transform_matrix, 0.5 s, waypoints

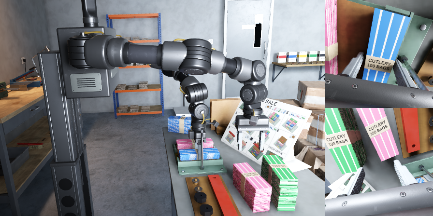R 660 -289 162, 0 0 -100, -100 9 0, 67. L 500 -92 52, 1 0 -100, 0 -100 0, 67. Base. Camera 293 -1195 583, 4 96 -27, 100 -5 -3
right matrix: -0.089 -0.996 -0.003 0.660 -0.996 0.089 0.000 -0.289 0.000 0.003 -1.000 0.162; gripper: 0.067
left matrix: 1.000 0.001 0.008 0.500 0.001 -1.000 -0.001 -0.092 0.008 0.001 -1.000 0.052; gripper: 0.067
base: 0.000 0.000 0.000

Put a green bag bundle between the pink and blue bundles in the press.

right matrix: -0.089 -0.996 -0.003 0.660 -0.996 0.089 0.000 -0.289 0.000 0.002 -1.000 0.162
left matrix: 1.000 0.030 0.009 0.494 0.030 -1.000 -0.001 -0.041 0.009 0.001 -1.000 0.115
